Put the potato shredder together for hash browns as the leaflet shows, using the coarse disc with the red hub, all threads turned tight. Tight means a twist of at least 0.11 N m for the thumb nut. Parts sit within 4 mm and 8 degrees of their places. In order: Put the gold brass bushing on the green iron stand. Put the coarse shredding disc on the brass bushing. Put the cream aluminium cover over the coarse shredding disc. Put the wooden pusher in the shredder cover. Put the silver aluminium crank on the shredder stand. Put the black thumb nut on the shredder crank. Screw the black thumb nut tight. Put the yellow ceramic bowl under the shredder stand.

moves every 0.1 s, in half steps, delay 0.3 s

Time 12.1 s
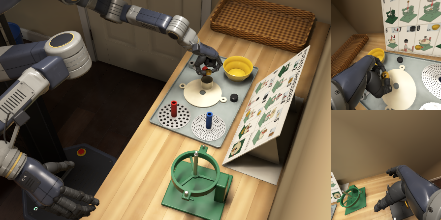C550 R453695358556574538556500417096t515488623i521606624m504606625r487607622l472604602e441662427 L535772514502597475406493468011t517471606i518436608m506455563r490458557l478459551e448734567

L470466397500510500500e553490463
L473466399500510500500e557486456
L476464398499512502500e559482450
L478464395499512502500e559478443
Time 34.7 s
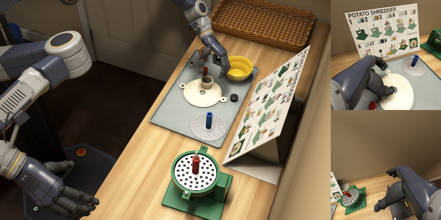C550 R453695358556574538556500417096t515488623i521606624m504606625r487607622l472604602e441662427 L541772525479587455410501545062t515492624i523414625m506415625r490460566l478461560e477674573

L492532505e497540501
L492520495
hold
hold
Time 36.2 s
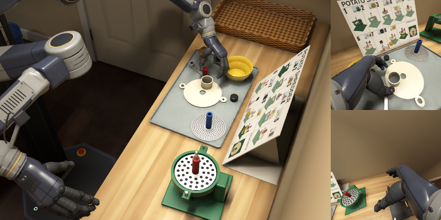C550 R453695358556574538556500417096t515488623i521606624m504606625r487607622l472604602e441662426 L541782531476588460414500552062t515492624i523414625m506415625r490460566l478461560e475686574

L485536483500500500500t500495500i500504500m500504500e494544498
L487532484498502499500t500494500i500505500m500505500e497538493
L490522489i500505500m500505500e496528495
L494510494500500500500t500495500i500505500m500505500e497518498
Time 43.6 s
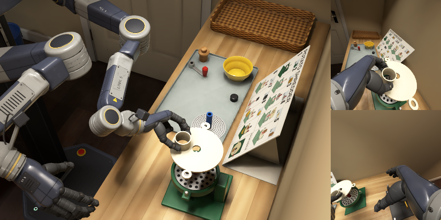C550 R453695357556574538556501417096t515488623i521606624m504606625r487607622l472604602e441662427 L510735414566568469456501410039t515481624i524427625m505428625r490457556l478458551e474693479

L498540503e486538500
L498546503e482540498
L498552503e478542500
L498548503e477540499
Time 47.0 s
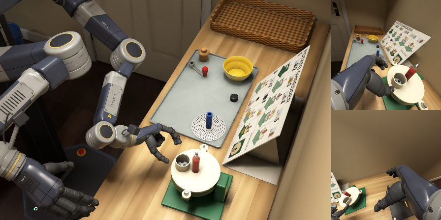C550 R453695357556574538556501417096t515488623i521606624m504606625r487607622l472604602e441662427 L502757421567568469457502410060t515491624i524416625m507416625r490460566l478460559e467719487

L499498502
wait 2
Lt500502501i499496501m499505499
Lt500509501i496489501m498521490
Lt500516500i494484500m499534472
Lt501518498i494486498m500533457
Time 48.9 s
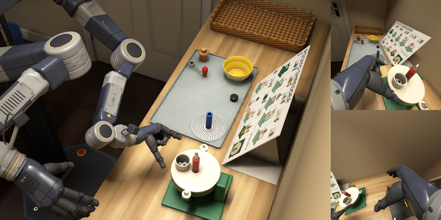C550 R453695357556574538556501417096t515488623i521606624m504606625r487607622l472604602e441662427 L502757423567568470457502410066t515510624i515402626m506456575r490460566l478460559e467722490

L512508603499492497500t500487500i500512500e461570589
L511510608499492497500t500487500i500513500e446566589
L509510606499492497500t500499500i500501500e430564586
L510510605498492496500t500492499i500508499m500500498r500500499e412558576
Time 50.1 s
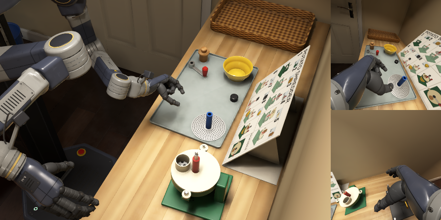C550 R453695357556574538556501417096t515488623i521606624m504606625r487607622l472604602e441662426 L509763487573565479472500404018t515477623i516432624m506456573r490460565l479460559e416753530

L510510605498492496500
L512512606498492496500
L512512606499492497500
L510512605499492497500
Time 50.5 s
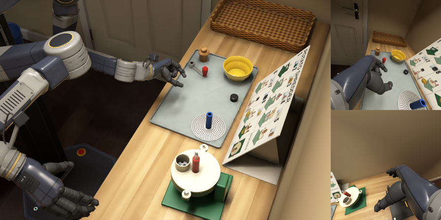C550 R453695357556574538556501417096t515488623i521606624m504606625r487607622l472604602e441662427 L512766510575564483478500402023t515480624i515427625m506456574r490460566l479461559e397750524

L509510606499492497500
L509510606499492497500
L510508605499492497500
L510510605499492497500
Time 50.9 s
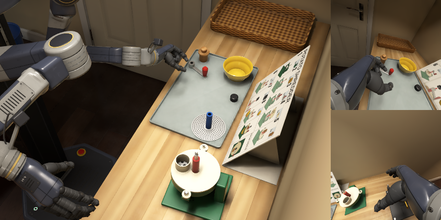C550 R453695357556574538556501417096t515488623i521606624m504606625r487607622l472604602e441662427 L515768533577562487483500401025t515481624i515426625m506456574r490460566l479461560e394749520

L514512602499492497500
L525520583498494499500
L536526559498496499500
L534526529
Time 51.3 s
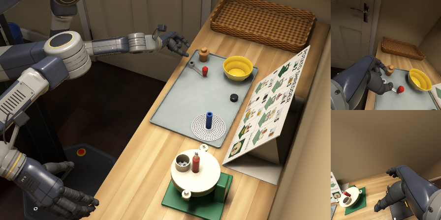C550 R453695357556574538556501417096t515488623i521606624m504606625r487607622l472604602e441662427 L518771556579561491489500401025t515481624i515426625m506456574r490460566l479461560e399750519

L523520508500498500500
L511508498
hold
L498498499
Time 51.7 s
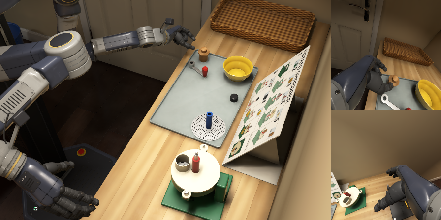C550 R453695357556574538556500417096t515488623i521606624m504606625r487607622l472604602e441662427 L525776567580560492491499400025t515481624i515426625m506456574r490460566l479461560e407752522

hold
hold
hold
hold
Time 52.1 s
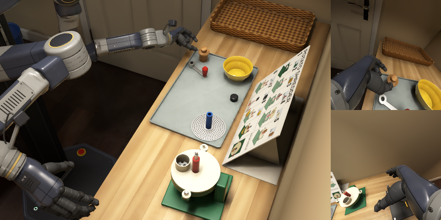C550 R453695357556574538556500417096t515488623i521606624m504606625r487607622l472604602e441662427 L526777567579560493492499400025t515481624i515426625m506456574r490460566l479461560e407752522

hold
L496500499
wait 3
L508504498
L520510499501500498500
L530516498503500499500
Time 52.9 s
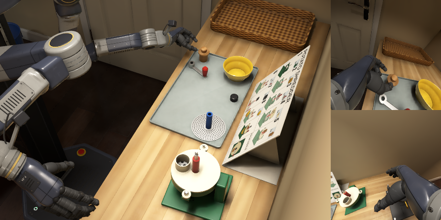C550 R453695357556574538556500417096t515488623i521606624m504606625r487607622l472604602e441662427 L526777567580560493492499400025t515481624i515426625m506456574r490460566l479461560e407752522

L533522497t500495500i500504500
L530520498i500505500
L520514499t500495500
L507506500t500496500i500505500
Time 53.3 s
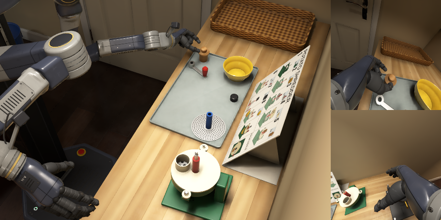C550 R453695357556574538556500417096t515488623i521606624m504606625r487607622l472604602e441662427 L531780566580560494492500400025t515481624i515426625m506456574r490460566l479461560e412753525

L500500500t500496500i500505500
Li500505500
Lt500496500i500505500
Lt500496500i500503500
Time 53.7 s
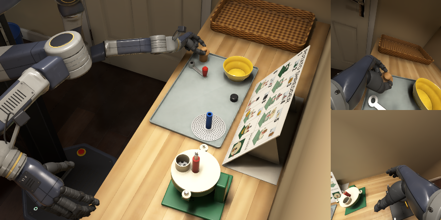C550 R453695357556574538556500417096t515488623i521606624m504606625r487607622l472604602e441662427 L535783566580560494492500400016t515475624i515431625m506456574r490460566l479461560e415753526

Lt500498499i500503499
Lt500494498i501507498m500500499r500500498l500500499
Lt501490497i502511497m500500497r500500497l500500497
Lt501489497i502511497l501500497
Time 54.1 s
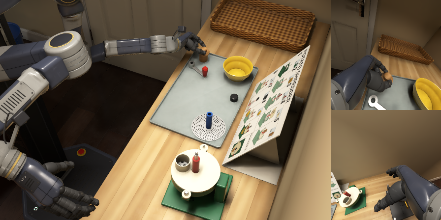C550 R453695357556574538556500417096t515488623i521606624m504606625r487607622l472604602e441662427 L535783566580560494492500400012t515472625i515434626m506456574r490460566l479461560e415753526

L498486496m500500497r500500497
L498470492i501511497m500500497r500500497l501499498
L497448479m500500497l500500498
L494432465500504500500m500500497r500500497l500500498
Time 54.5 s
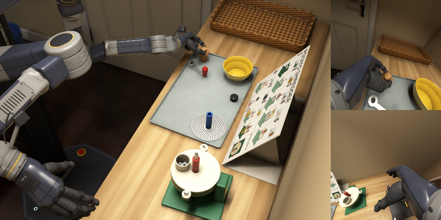C550 R453695357556574538556500417096t515488623i521606624m504606625r487607622l472604602e441662427 L535782566580560494492500400011t515472624i516436625m506456571r490460563l479461557e415753526

L491436444500510500500m500500497l500500498
L486448422500514500500m500500497r500499497l500499498
L483462405500518500500
L482470400501520498500m500500497l500499498
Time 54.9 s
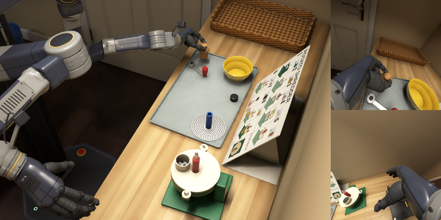C550 R453695357556574538556500417096t515488623i521606624m504606625r487607622l472604602e441662427 L534771560579560492490501401011t515472624i515436625m507456568r490460560l479460554e413753526

L483476398498522499500r499499498
L483476398498522499500
L481476397500522500500m500499499r499499499l500499499
L481474397500522500500
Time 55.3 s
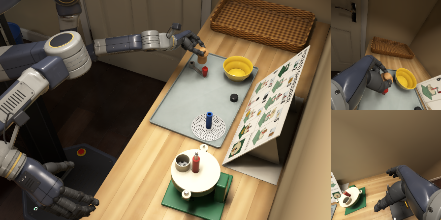C550 R453695357556574538556500417096t515488623i521606624m504606625r487607622l472604602e441662427 L531763539578560482476501403011t515472624i515436625m507456564r491459558l479459552e408753526

L483476398500522500500r500498499
L483476398500522500500
L484474396498522499500
L484474396498524499500
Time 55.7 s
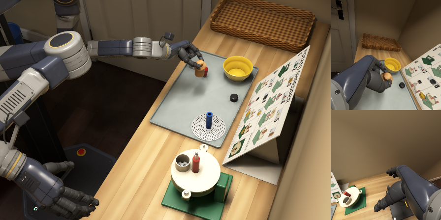C550 R453695357556574538556500417096t515488623i521606624m504606625r487607622l472604602e441662427 L527758516574560469461500408011t515472624i515436625m507455563r490458556l478458551e407752527

L481476397500524500500
L481476397500522500500
L483476398500522500500
L484476396500522500500e567498500
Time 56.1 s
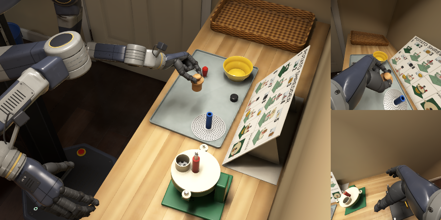C550 R453695357556574538556500417096t515488623i521606624m504606625r487607622l472604602e441662427 L523753492568560457446500416011t515471624i515436625m507455563r490457556l478458551e413753529

L484474396500522500500e574496496
L485476399500522500500e577492488
L481476397500524500500e577488481
L481474397500522500500
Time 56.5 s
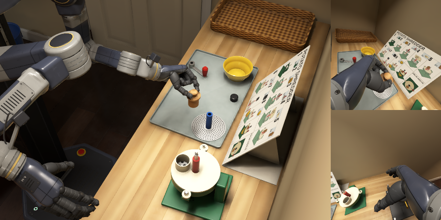C550 R453695357556574538556500417096t515488623i521606624m504606625r487607622l472604602e441662427 L519748469560560447433501426011t515471624i515436625m507455563r490457556l478458551e426753529

L481474397500522500500
L483474398499522502500
L483474398499522502500
L483476398498522499500
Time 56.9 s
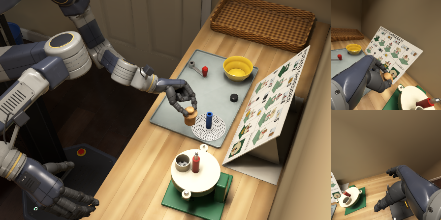C550 R453695357556574538556500417096t515488623i521606624m504606625r487607622l472604602e441662427 L516743446550560438422501438011t515471624i515436625m507455563r490457556l478458551e443749523

L485482406498522499500
L486492422500518500500e534472463
L492508454500510500500
L495520485
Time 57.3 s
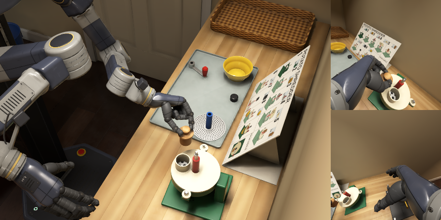C550 R453695357556574538556500417096t515488623i521606624m504606625r487607622l472604602e441662427 L512738423540560430413501451011t515471624i515436625m507455563r490457556l478458551e453743512

L497516501
hold
L498498503500502500500
L499498502
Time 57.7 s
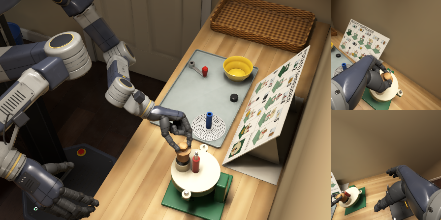C550 R453695357556574538556501417096t515488623i521606624m504606625r487607622l472604602e441662427 L510740414535560428410501457011t515471624i515436625m507455563r490457556l478458551e455741510

hold
hold
hold
hold
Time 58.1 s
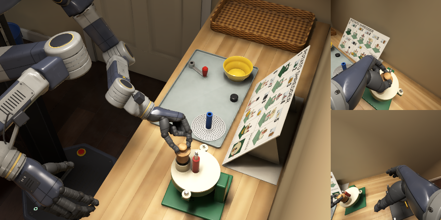C550 R453695357556574538556501417096t515488623i521606624m504606625r487607622l472604602e441662427 L510741414534560428410501457011t515471624i515436625m507455563r490457556l478458551e455741510

L498498503
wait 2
L499506504
L498516503499500502500
L499530502
L499538502
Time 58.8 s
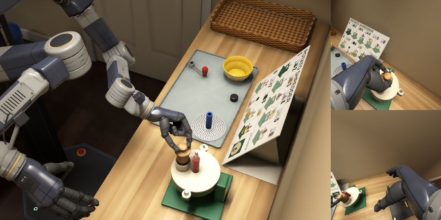C550 R453695357556574538556501417096t515488623i521606624m504606625r487607622l472604602e441662427 L511741414534560428410501457011t515471624i515436625m507455563r490457556l478458551e455742510

L499540502
L499536502
L498528503
L498516503t500492499i501508498
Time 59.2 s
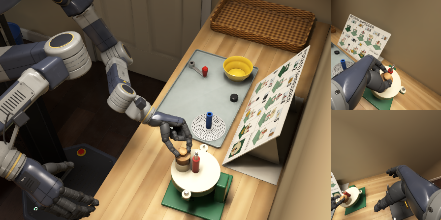C550 R453695357556574538556501417096t515488623i521606624m504606625r487607622l472604602e441662427 L511749414534560428410500457011t515471624i515436625m507455563r490457556l478458551e452743512

L499508502t500497499i500503499
Lt500501500i500499500
Lt500502500i500498500
Lt500503500i500497500
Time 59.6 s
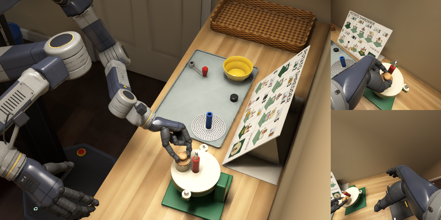C550 R453695357556574538556501417096t515488623i521606624m504606625r487607622l472604602e441662427 L511753414534560428410500457012t515472624i515436625m507455563r490457556l478458551e451744513

Lt500504500i500496500
Lt500506500i500494500m500501505r500502504l500502504
Lt500504500i500495500m500502507l500501503
Lm500502508r500502507l501502506
Lt500501500m500500506r500500504l500500503
Lm500499504r500500504l500500503
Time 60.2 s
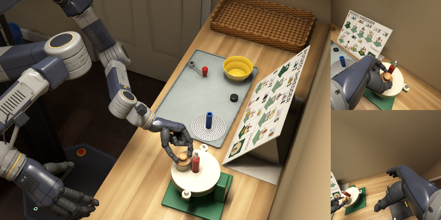C550 R453695357556574538556501417096t515488623i521606624m504606625r487607622l472604602e441662427 L511753414534560428410500457020t515478624i515429625m507456565r490458558l478459553e451744513

Lr500500502l500500502
Lm499500502r500500502
Lr500500502
Ll501500501
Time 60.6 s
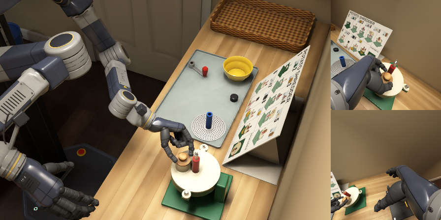C550 R453695357556574538556501417096t515488623i521606624m504606625r487607622l472604602e441662427 L511753414534560428410500457023t515479624i515427625m507456573r490459564l478460557e451744513

L498498503r500501501
L496496507l501501501
L493492514
L491488525
L489486531e491508521
L490490527
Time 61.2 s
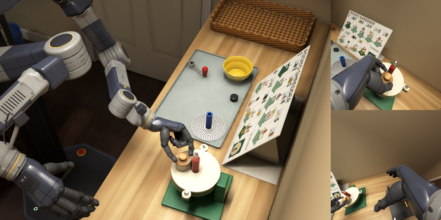C550 R453695357556574538556501417096t515488623i521606624m504606625r487607622l472604602e441662427 L510753415534560428410500457022t515479624i515427625m506457574r490460566l479461559e450745514

L492494519
L496496509
L498498503
hold
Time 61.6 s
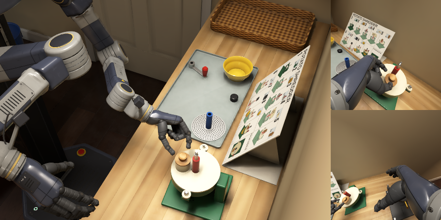C550 R453695357556574538556501417096t515488623i521606624m504606625r487607622l472604602e441662427 L508751420534560428410500457022t515479624i515427625m506457574r490460566l479461559e447747518

hold
Lt500501501i500498501
Lt500508502i501490502m500499510
Lt500519501i502483501m499485534
Lt500526499i505474499m499463547
Lt500525497i507478497m499443538
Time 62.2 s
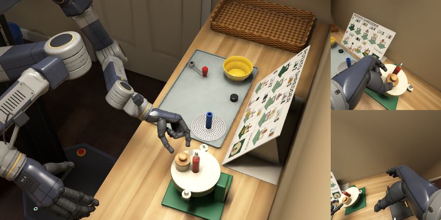C550 R453695357556574538556501417096t515488623i521606624m504606625r487607622l472604602e441662427 L508751421534560428410500457027t515482625i515423627m506457576r490460566l479461559e447747518

Li506486497m501456517
Lm502474502
Lm502488499
Lm501493500
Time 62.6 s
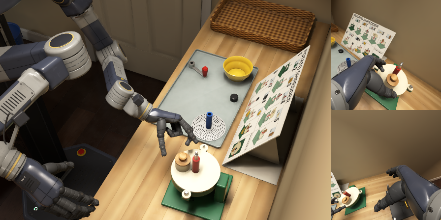C550 R453695357556574538556501417096t515488623i521606624m504606625r487607622l472604602e441662427 L508751421534560428410500457093t515510624i522399626m505406626r490460566l479461559e447747518

hold
hold
hold
hold
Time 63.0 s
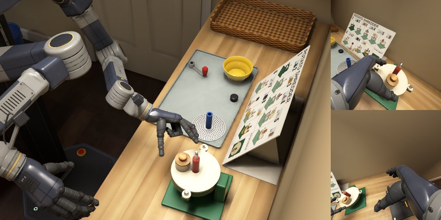C550 R453695357556574538556501417096t515488623i521606624m504606625r487607622l472604602e441662427 L508751421534560428410500457096t515512623i523399626m507394625r490460566l479461559e447747518

L500500514t500490502i501502500m500505500
L504504531t500483502i501509500m500512500
L509510556500502500500m500512500
L512514577t500489500m500512500
L514516595500504500500t500491500i500506499m500512500
L516518604t500489499i500509499m500512500
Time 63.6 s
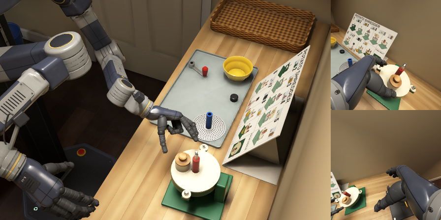C550 R453695357556574538556501417096t515488623i521606624m504606625r487607622l472604602e441662427 L509752427533560428409500458077t515498625i524408627m507404625r490460566l479461559e442749522

L517520606500504500500t500489500i500510500m500512500
L517518606500504500500t500490500i500511500m500512500
L517518606501504498500t501500500i500501500m500501500
L517520606t501496499i500503499m500502499r500500499l500500499
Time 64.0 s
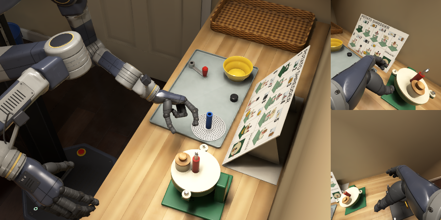C550 R453695357556574538556500417096t515488623i521606624m504606625r487607622l472604602e441662427 L513756449531561427408499461053t515486624i524416625m507418625r490460566l479461559e422753530

L517520606501504498500t500498500i500505500m500503500r500500501l500500501
L517520606t500497500i500504500m500504500r500499500l500499500
L517518606502504501500r500500501l500500501
L517520606502506501500t500498500i500501500m500501500
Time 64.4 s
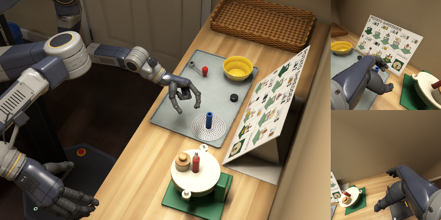C550 R453695357556574538556501417096t515488623i521606624m504606625r487607622l472604602e441662427 L517760472529561426407500463043t516481624i524422625m507424625r490460566l479461559e406752527

L518518605t500494499i500503500m500503499r500500498l500500499
L518518605500504500500t500499500i500501500m500501500r500500499l500500499
L517518606500504500500t500502500i500501500
L517520606500504500500r500500501l500500501
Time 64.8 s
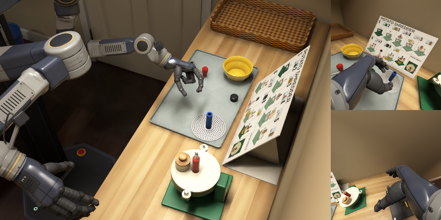C550 R453695357556574538556501417096t515488623i521606624m504606625r487607622l472604602e441662427 L521765495527561426406500466037t515478624i524425625m506427625r490460566l479461560e405752524

L517520606503504499500m500499500
L517518606503504499500
L515518605500504500500
L515518605500504500500e558496540
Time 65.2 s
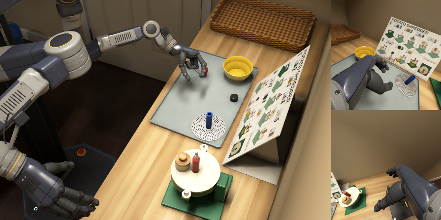C550 R453695357556574538556501417096t515488623i521606624m504606625r487607622l472604602e441662427 L525769518525561425405500469038t515480624i524426625m507427625r490460566l478461560e414753525

L517518606502504501500
L517520602502504501500
L520530575
L520538546
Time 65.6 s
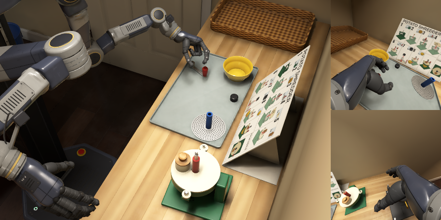C550 R453695357556574538556500417096t515488623i521606624m504606625r487607622l472604602e441662426 L529773541522561424404500472039t515480624i524426625m507427625r490460566l478461560e427752533

L514532512
L508520488503500499500
L500510486
L497502493500500500500
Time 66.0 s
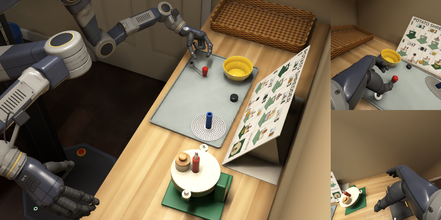C550 R453695358556574538556500417096t515488623i521606624m504606625r487607622l472604602e441662427 L533780553521561424404500473039t515480624i524426625m507427625r490460566l478461560e434750540

hold
hold
hold
hold
